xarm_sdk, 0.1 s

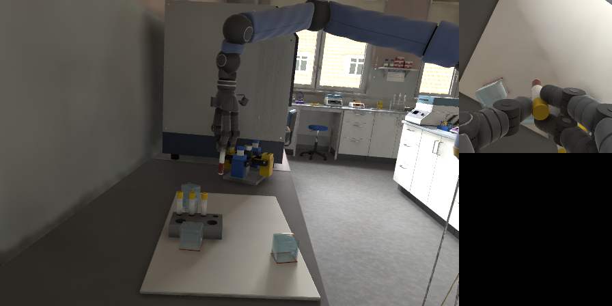R 884 -253 240, 1 0 -100, -44 90 0, 3, tips 0 -13 176, 15 14 178, -15 10 177. Base. Camera 922 786 463, -6 -97 -24, -100 4 7
arm.set_servo_cartesian([884.4, -252.5, 240.4, 180.0, 0.5, -153.7])
arm.set_gripper_position(16)
arm.move_thumb(0.0, -13.4, 176.0)
arm.move_index(15.2, 13.9, 178.1)
arm.move_middle(-15.2, 9.8, 177.3)
base.move(0.0, 0.0, 0.0)

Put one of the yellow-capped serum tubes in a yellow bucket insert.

arm.set_servo_cartesian([878.7, -311.3, 247.8, 179.9, 0.5, -153.2])
arm.set_gripper_position(0)
arm.move_thumb(0.0, -4.9, 172.5)
arm.move_index(15.2, 6.5, 175.2)
arm.move_middle(-15.2, 5.4, 175.4)
